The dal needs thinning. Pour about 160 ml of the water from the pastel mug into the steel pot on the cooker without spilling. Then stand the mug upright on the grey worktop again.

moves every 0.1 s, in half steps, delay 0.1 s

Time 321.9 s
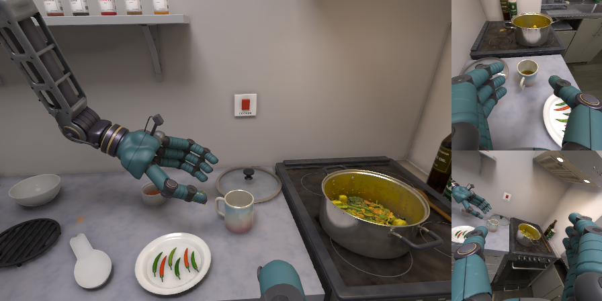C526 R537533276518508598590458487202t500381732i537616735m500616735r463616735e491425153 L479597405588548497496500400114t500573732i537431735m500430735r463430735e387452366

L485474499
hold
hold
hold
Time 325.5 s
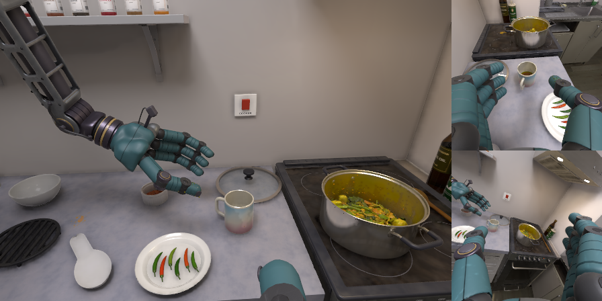C526 R537533276518508598590458487202t500381732i537616735m500616735r463616735e491425153 L478595405588548496495500400114t500573732i537431735m500430735r463430735e386451365

hold
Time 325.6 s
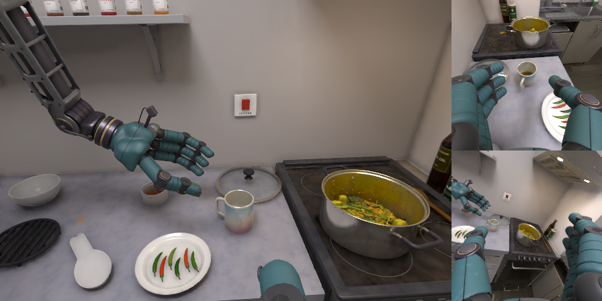C526 R537533276518508598590458487202t500381732i537616735m500616735r463616735e491425153 L478595405588548496495500400114t500573732i537431735m500430735r463430735e386451365

hold
hold
hold
hold
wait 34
done
